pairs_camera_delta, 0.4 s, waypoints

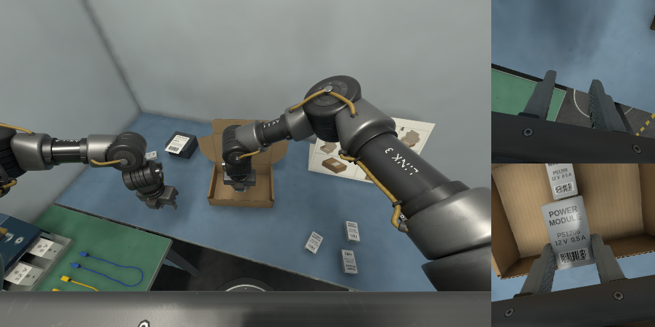R -19 88 730, 1 42 91, 100 4 -3, 41. L -283 155 675, 0 59 81, 99 11 -8, 40. Base. Head 0 52. Camera 750, 0 -62 -79

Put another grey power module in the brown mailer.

R: position x=-1 y=+32 z=+36 rotation rx=+0.1 ry=+0.1 rz=-0.1 grip=-6 | L: position x=-1 y=+0 z=+0 rotation rx=+0.0 ry=+0.1 rz=+0.0 | base forward=+0 left=+0 turn_left=+0.0
